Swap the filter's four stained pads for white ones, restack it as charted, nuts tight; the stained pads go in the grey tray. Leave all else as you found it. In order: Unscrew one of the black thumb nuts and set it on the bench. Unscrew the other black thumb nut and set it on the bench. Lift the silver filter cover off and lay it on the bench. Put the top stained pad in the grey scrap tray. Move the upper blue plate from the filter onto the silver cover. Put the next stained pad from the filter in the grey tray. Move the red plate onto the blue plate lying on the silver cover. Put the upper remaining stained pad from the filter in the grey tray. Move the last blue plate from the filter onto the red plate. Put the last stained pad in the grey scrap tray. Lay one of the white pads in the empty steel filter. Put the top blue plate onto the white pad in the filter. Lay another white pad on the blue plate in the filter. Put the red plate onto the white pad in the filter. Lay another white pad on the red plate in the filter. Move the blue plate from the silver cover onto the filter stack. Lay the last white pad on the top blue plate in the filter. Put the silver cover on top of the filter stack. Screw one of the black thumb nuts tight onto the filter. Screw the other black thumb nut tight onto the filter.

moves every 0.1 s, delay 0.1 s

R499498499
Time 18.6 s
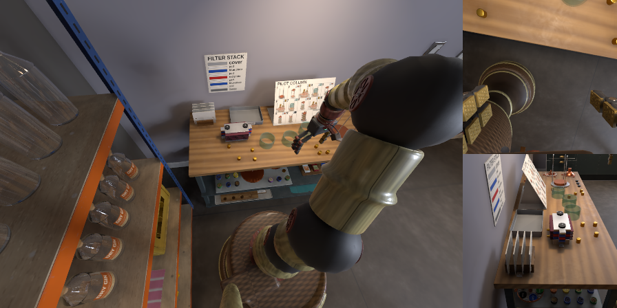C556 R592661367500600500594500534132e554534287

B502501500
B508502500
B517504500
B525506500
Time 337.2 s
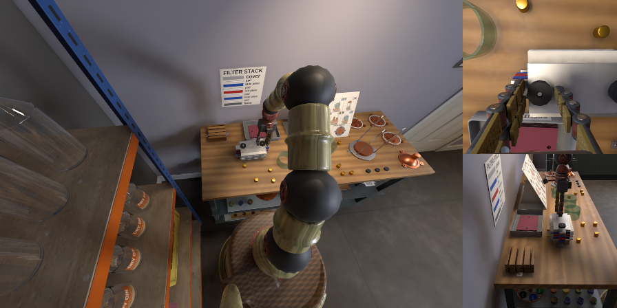C556 R548702404500600500401500484043e544559328

hold
R499498499500477500500
R499498499500454501500
R500498498500445501500
R500498498501444500500
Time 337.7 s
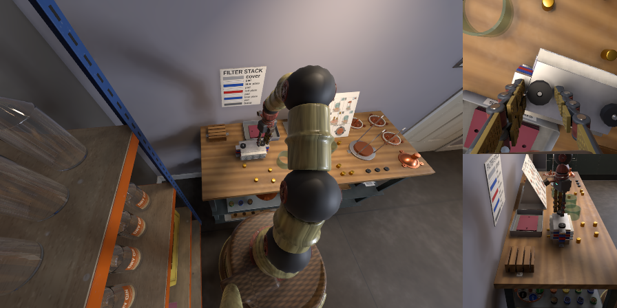C556 R548702404499600500424499435043e544559328

R500498499501444500500
R500498499500445500500
R500499498500445500500
R499499498500445500500
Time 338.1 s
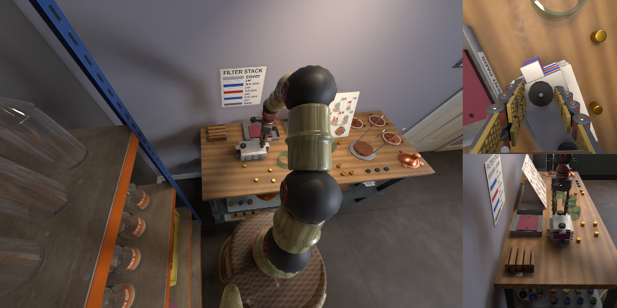C556 R548702404500600500497500400043e544559328

R499498498500445500500
R500498499500445501500
R500498499500445501500
R500498499500444500500
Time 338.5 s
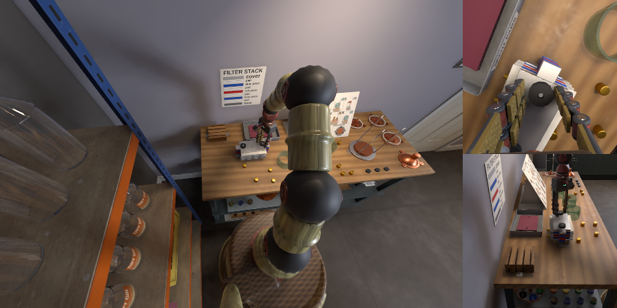C556 R548702404499600500572500431043e544559328

R500498499500444500500
R500499498500445500500
R500499498501445500500
R499498499501445501500
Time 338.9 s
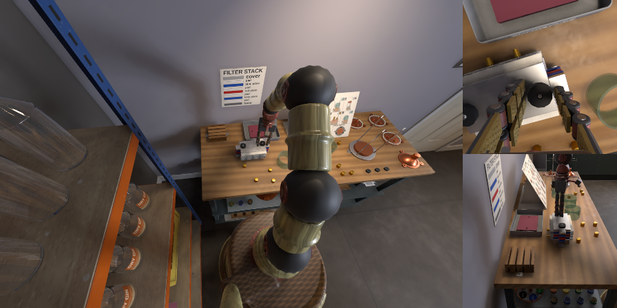C556 R548702404500600500600500507043e544559328

R499498499500445500500
R500498499500445500500
R500498498500444500500
R500498498500444500500
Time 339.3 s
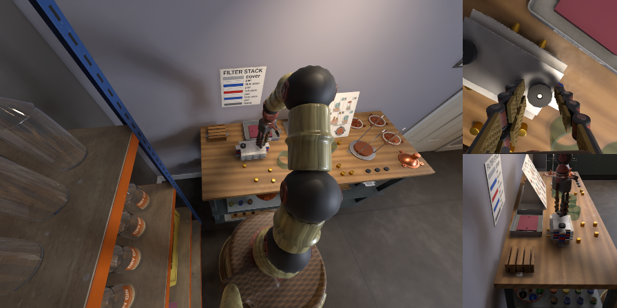C556 R548701404500600500562500579043e544559328

R499499498500445500500
R499499499501445501500
R500498499501445501500
R500498499500445500500
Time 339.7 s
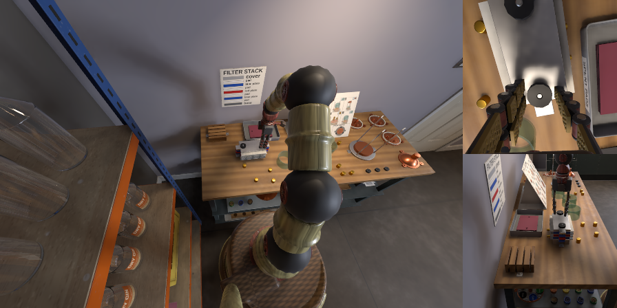C556 R548702404499600500483500599043e545559328

R500498498500445500500
R499498499500445500500
R500498499501445500500
R500498498501448501500
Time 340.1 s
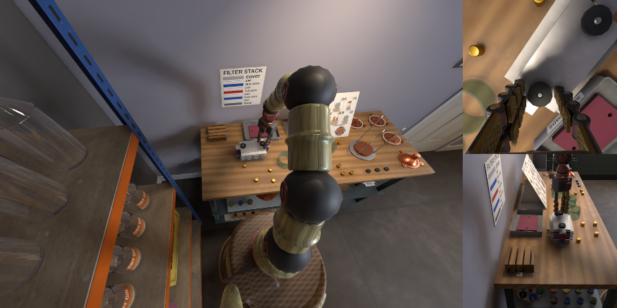C556 R548702404500600500416500554043e544559328

R500498498500467501500
hold
hold
R499499499500500499479
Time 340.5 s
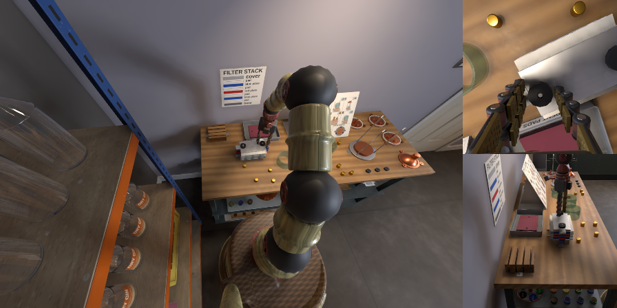C556 R548702404499600500404499527043e545559328

hold
hold
hold
hold
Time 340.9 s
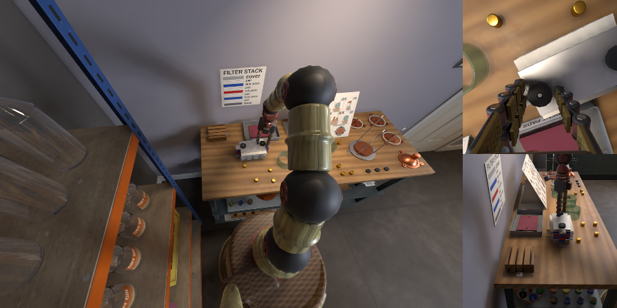C556 R548702404500600500404500527041e544559328

hold
hold
hold
hold
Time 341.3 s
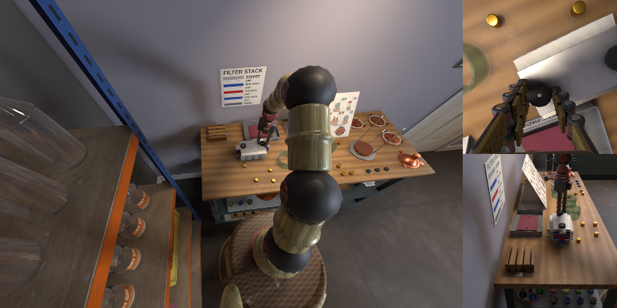C556 R548702404500600500404500527033e544559328

hold
R500498498500504500500
R500498498500524500500
R500498498500544500500
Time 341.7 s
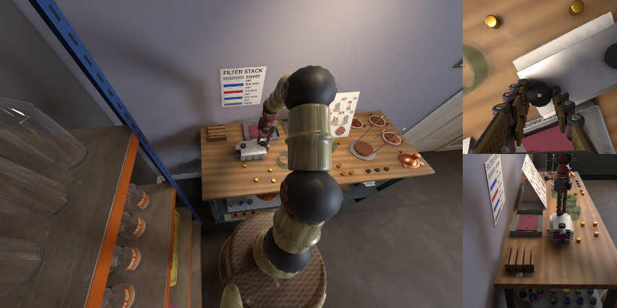C556 R548702404500600500409500541033e544559328

R500498498500553500500
R500498498500555500500
R500498498500556500500
R500498498500556499500
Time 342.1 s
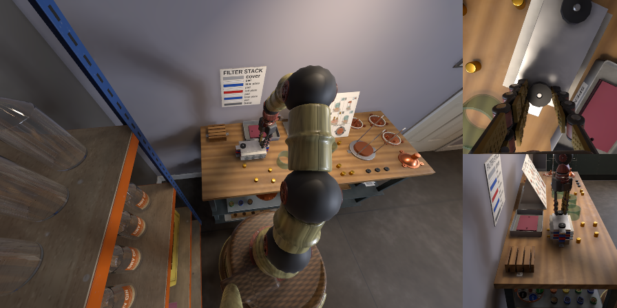C556 R548702404499600500467500595033e545559327

R500498498500556499500
R500498498500555500500
R500498498500555500500
R499498498499555500500
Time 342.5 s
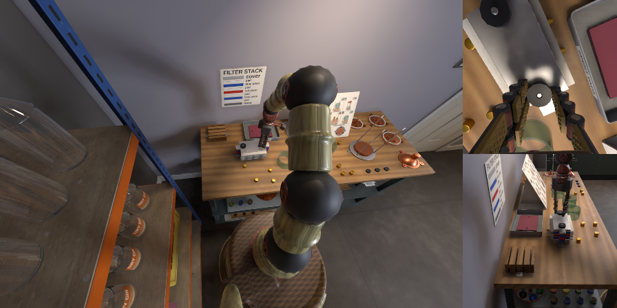C556 R548702404500600500548500588033e545559327

R499498498499555500500
R499498498500556500500
R499498499500556500500
R499498499499555500500
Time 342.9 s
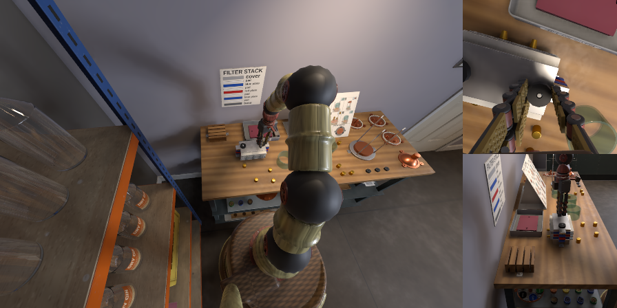C556 R548702404500600500597500523033e544559328

R499498499500555500500
R499498499500556499500
R499498499500555499500
R499498499500555499500
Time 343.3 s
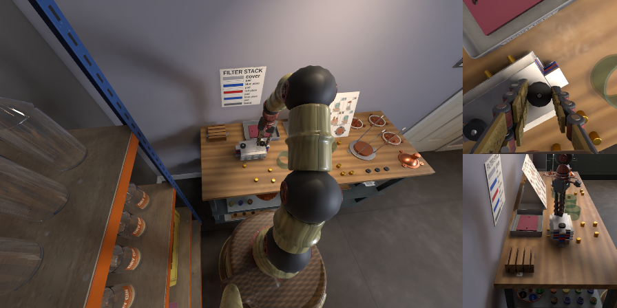C556 R548702404499600500583501444033e544559328

R499498499500555499500
R500498499500555499500
R500498499499556500500
R500498499499556500500
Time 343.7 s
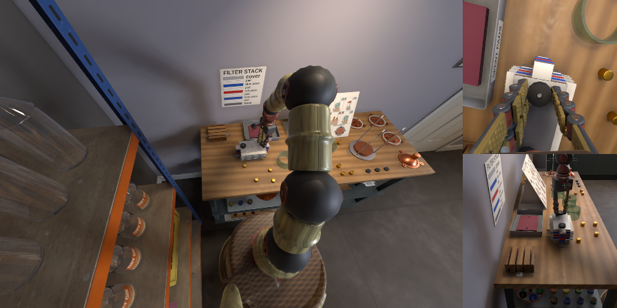C556 R548702404499600500514501401033e545559328

R500498499499555499500
R500498499499555499500
R500498499499555500500
R500498499500556500500
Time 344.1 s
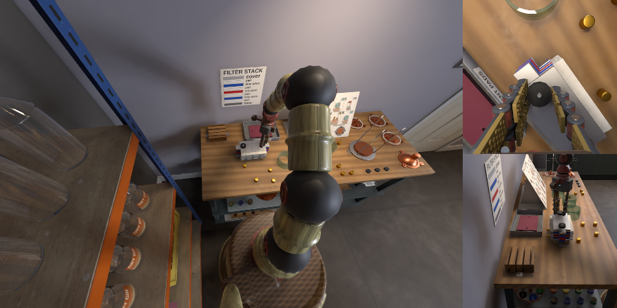C556 R548702404500600500436500423033e545559328

R500498499500556500500
R500498499499551500510
R500498499499532500500
R500498499500512500500
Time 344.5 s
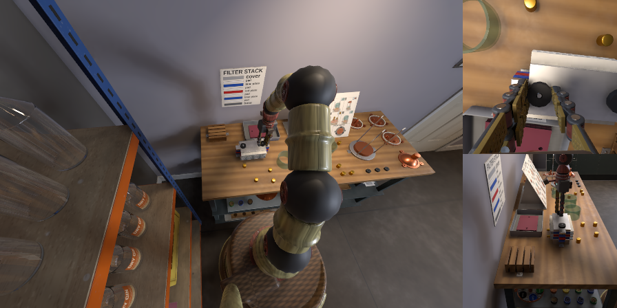C556 R548702404500600500402500481033e545559328

hold
hold
hold
R500498498
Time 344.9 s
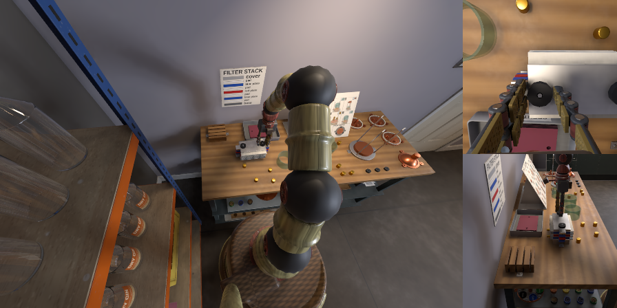C556 R548702404500600500401500483043e544559328

hold
hold
hold
R500499499500477500500
R500498499500454500500
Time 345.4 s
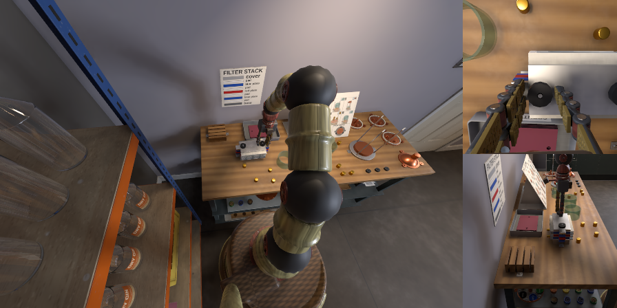C556 R548702404500600500405500470043e544559328

R499498499500445500500
R499498499500444500500
R499499498500445501500
R500498498501445501500
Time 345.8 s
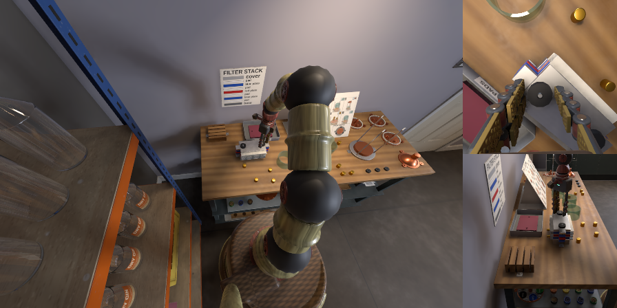C556 R548702404500600500457500409043e544559328

R500498499501445500500
R500498499500445500500
R499498499500445500500
R500498499500445500500
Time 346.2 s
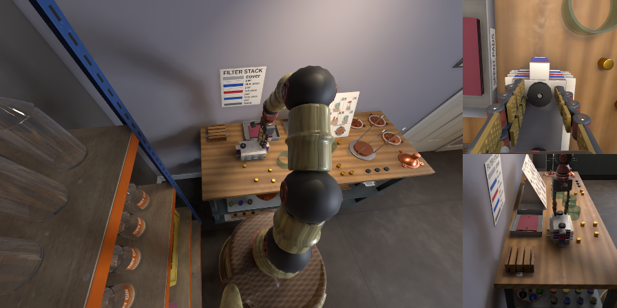C556 R548702404500600500538500408043e544559328

R500498498500444500500
R500498499500444501500
R499498499500445501500
R500499499500445500500
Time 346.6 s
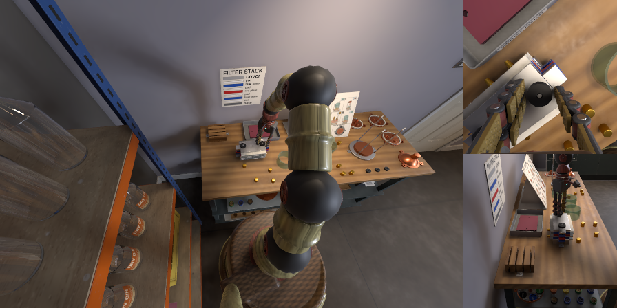C556 R548702404499600500594501466043e544559328

R500499499501445500500
R499498499501445500500
R499498498500445500500
R499498498500445500500
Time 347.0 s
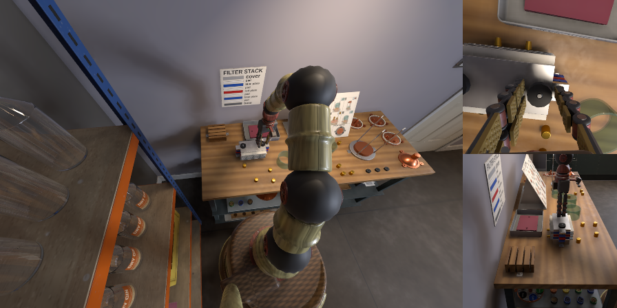C556 R548702404500600500588500547043e544559328

R500498499500445500500
R500498499500445500500
R500499499500445501500
R499499499500445501500
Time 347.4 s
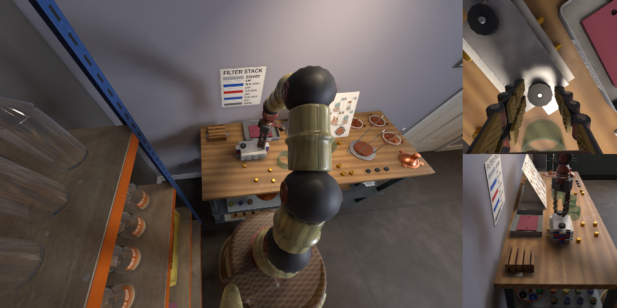C556 R548702404500600500525500597043e544559328

R500498499501445500500
R500498499501444500500
R499498498500444500500
R499498499500445500500
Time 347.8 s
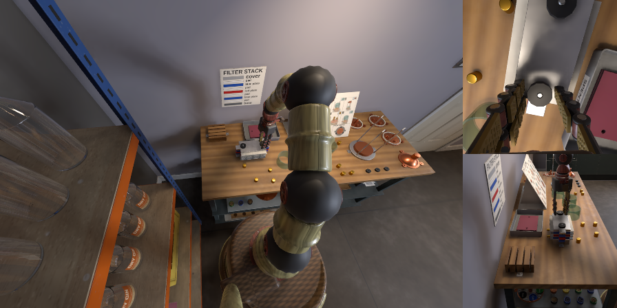C556 R548702404500600500445500583043e544559328

R499498499500445501500
R500498499500449501500
R500498499501468500500
hold
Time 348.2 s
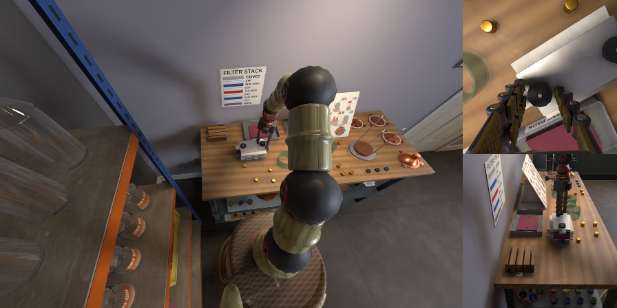C556 R548702404500600500404500529043e544559328

R499498498500498500500
R500498498500500500479
hold
hold
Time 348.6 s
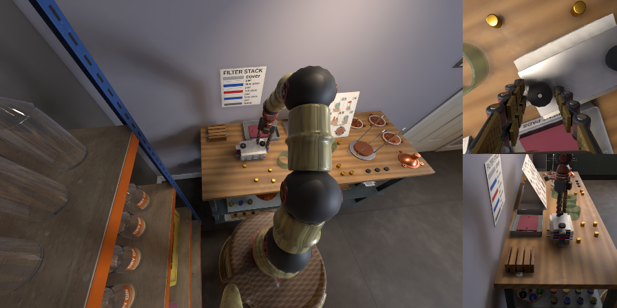C556 R548702404500600500404500528043e544559328

hold
hold
hold
hold
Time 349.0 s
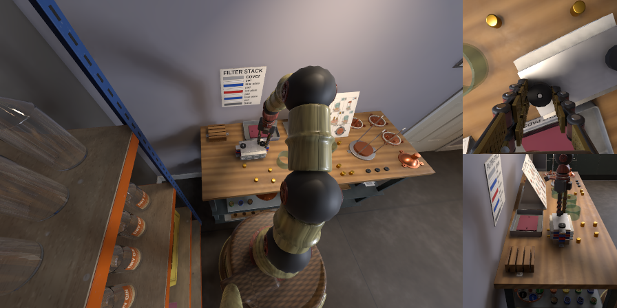C556 R548702404500600500404500528033e545559328

hold
R500498499500504500500
R500498499500523500500
R500499499500544500500
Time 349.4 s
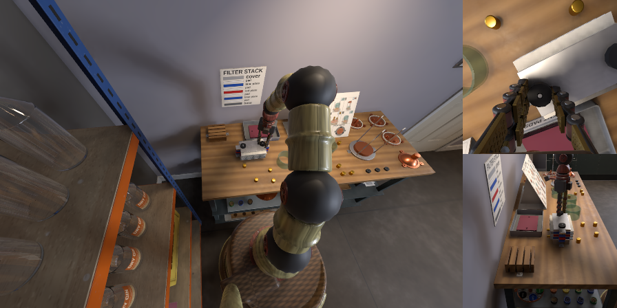C556 R548702404500600500409500542032e544559328

R500499499500553500500
R500499499500555500500
R500499499500556500500
R500498499499556500500
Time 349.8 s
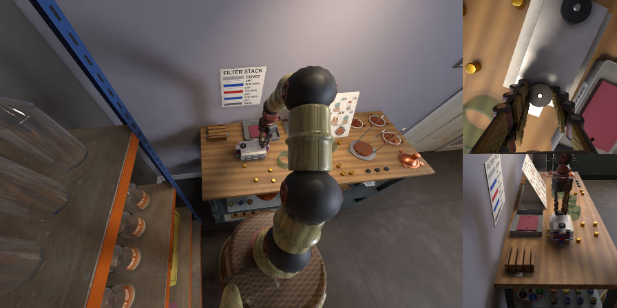C556 R548702404499600500468499595032e545559328

R500498499499555500500
R500498499499555499500
R500498499499555499500
R500498499499555500500
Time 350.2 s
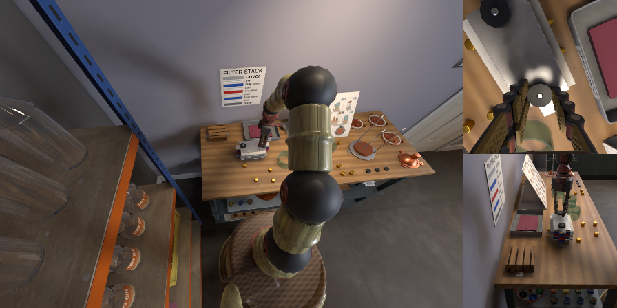C556 R548702404500600501549500587032e544559328

R500498499499556500500
R500499499499556500500
R500499499499555500500
R500499499499555500500
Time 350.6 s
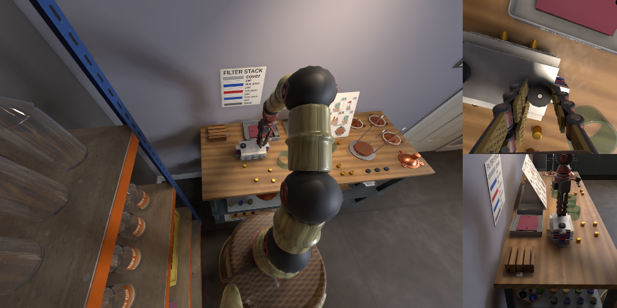C556 R548702404500600501597500523032e544559328

R500499499499556500500
R500499499499556500500
R500498499499555500500
R500498499500555500500
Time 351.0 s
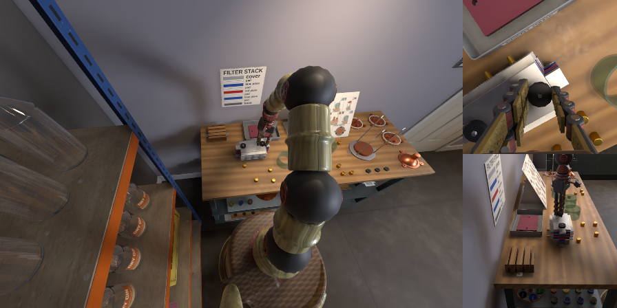C556 R548702404500600500582500443032e544559328

R500498498500555500500
R500498499500556500500
R500498499500556500500
R500498499500555500500
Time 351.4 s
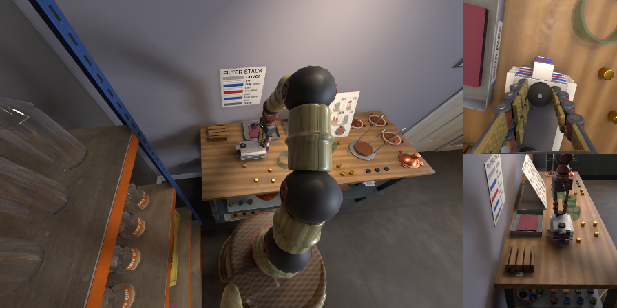C556 R548702404500600500513500401032e544559328

R500498499500555500500
R500498499500555500500
R500499499499556500500
R500499499499556500500
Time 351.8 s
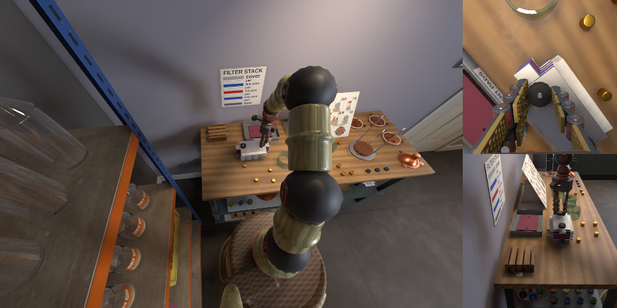C556 R548702404500600500435500424032e545559328

R500499499499555500500
R500499499499551500511
R500498499499532500500
R500498499499512500500
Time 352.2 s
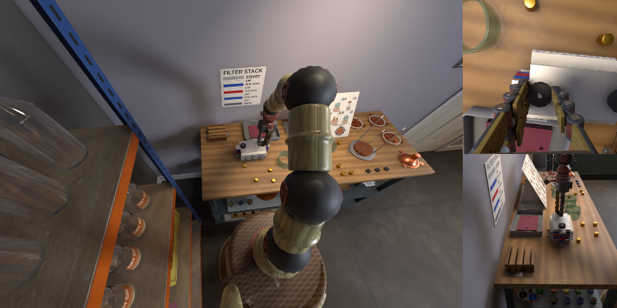C556 R548702404500600501402500482032e545559328

hold
hold
hold
R499499498
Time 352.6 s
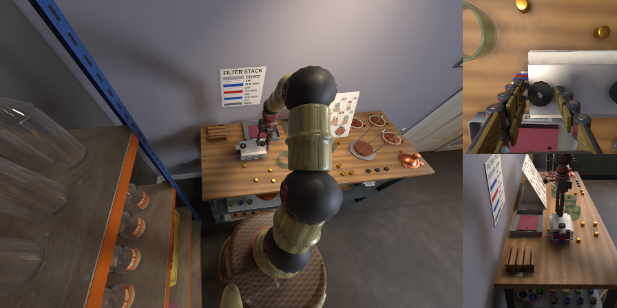C556 R548702404500600500401500484043e544559328

hold
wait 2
R500498499500477500500
R500498499501454500500
R499498499501445500500
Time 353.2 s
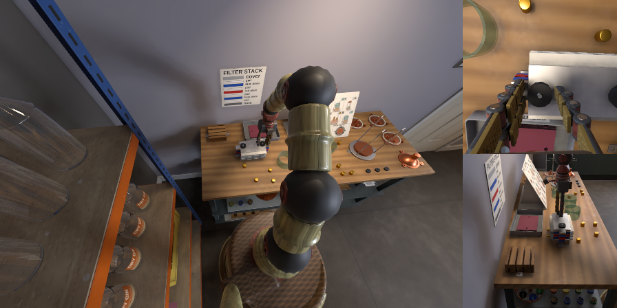C556 R548702404500600500408500462043e544559328

R499498498500444500500
R500498498500444500500
R500498499500445501500
R500498499500445501500
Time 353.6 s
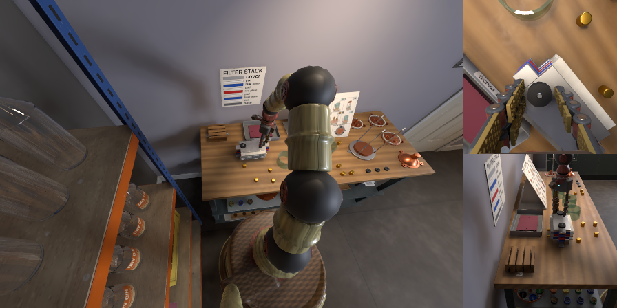C556 R548702404500600500467500406043e544559328

R500499499500445500500
R500499499500445500500
R499498499500445500500
R499498499501445500500
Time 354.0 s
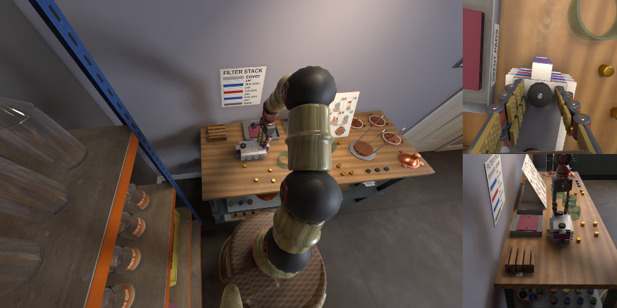C556 R548702404500600500547500412043e544559328

R499498498501445501500
R500498498500444501500
R500498499500444500500
R500499499500445500500
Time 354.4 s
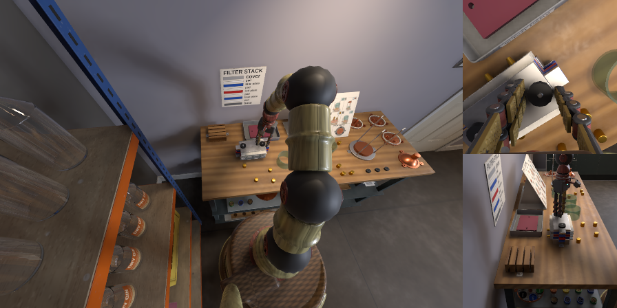C556 R548702404499600500597501476043e544559328

R500498499500445500500
R500498499501445500500
R499498499501445500500
R499498498500445500500
